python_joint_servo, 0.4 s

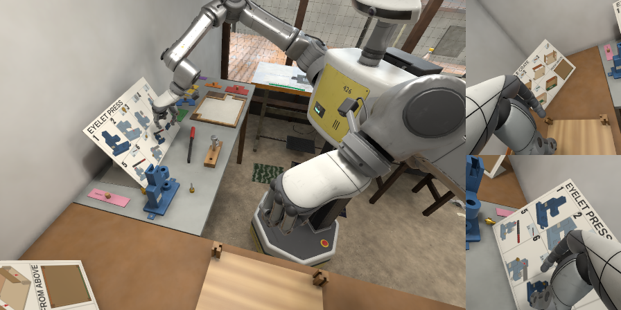R joints 109 57 -124 88 -96 32 -131, 714 -234 167, 2 -10 -99, 98 18 0, 22, tips 14 25 134, 17 79 136, 7 47 80, -11 44 71. L joints 45 86 -10 127 82 -91 50, 547 392 388, 0 0 -100, -100 0 0, 22, tips 14 -24 134, 16 -78 135, 7 -47 80, -11 -43 72. Torso joints 698. Base. Camera 714 541 712, -27 -67 -69, -95 31 7
right.servo_j([1.901, 1.000, -2.157, 1.529, -1.671, 0.559, -2.290])
right.gripper.move(0.022)
right.move_thumb(0.014, 0.025, 0.134)
right.move_index(0.017, 0.079, 0.136)
right.move_middle(0.007, 0.047, 0.080)
right.move_ring(-0.011, 0.044, 0.071)
left.servo_j([0.783, 1.506, -0.183, 2.223, 1.429, -1.589, 0.880])
left.gripper.move(0.022)
left.move_thumb(0.014, -0.024, 0.134)
left.move_index(0.016, -0.078, 0.135)
left.move_middle(0.007, -0.047, 0.080)
left.move_ring(-0.011, -0.043, 0.072)
torso.move(0.698)
base.move(0.000, 0.000, 0.000)

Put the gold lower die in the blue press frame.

right.servo_j([1.900, 0.996, -2.156, 1.526, -1.671, 0.560, -2.288])
right.move_index(0.017, 0.080, 0.136)
right.move_middle(0.006, 0.047, 0.079)
left.servo_j([0.783, 1.504, -0.185, 2.220, 1.427, -1.589, 0.878])
left.move_thumb(0.014, -0.024, 0.135)
left.move_index(0.016, -0.077, 0.135)
base.move(0.002, -0.001, 0.013)
